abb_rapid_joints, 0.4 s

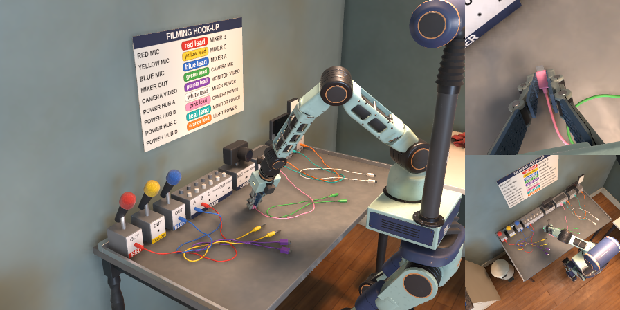R joints -50 44 -30 114 -27 8 79, 559 141 24, 47 -19 -86, -37 -93 0, 16. Torso joints 332. Base. Camera -370 1453 899, 57 -73 -39, -79 -61 -3
MoveAbsJ [-50.2,43.8,-29.7,113.9,-26.7,8.0,79.0], vmax, fine, tool0;
g_MoveTo 15.8;
Set_torso [332.4];
Set_base [0.0,0.0,0.0];

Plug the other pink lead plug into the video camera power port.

MoveAbsJ [-43.7,35.2,-25.4,114.8,-28.3,12.2,71.9], vmax, fine, tool0;
g_MoveTo 0.0;
Set_base [0.0,-0.1,0.0];
